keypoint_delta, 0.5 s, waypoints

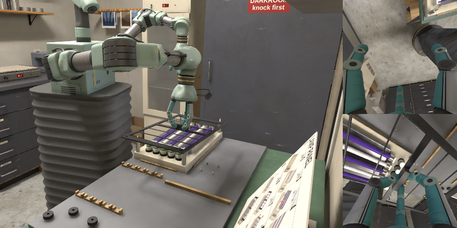R 44 337 926, -7 99 -14, -48 -16 -86, 22, tips 0 -10 146, 18 14 148, -19 14 148. L 60 219 1497, 0 100 0, -23 0 -97, 142, tips 0 82 147, 71 -41 147, -71 -41 147. Base. Camera 1359, 1 30 95, 100 -2 0

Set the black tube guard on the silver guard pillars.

R512507632492497488507502514t500523485i492480492m508481493 L500500501500500500500501500 B500500500
